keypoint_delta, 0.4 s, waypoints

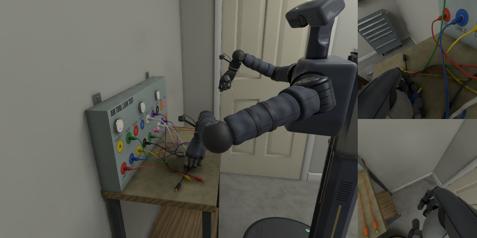R 261 319 1298, -14 85 -50, -40 42 82, 11, tips 17 28 106, 17 66 108, 6 43 74, -10 40 66, -22 39 60. L 10 514 791, -26 96 8, 26 -1 97, 5, tips 18 -33 106, 18 -61 107, 6 -43 73, -10 -40 65, -21 -39 59. Base. Camera 1369, -2 35 94, 100 5 0

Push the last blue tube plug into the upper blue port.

R500500500498502503502498496t500499500i500500500m500500500l500500500 L499497499501499497502499506t503478489i504520489m500500495r500500496l501499496 B500500499
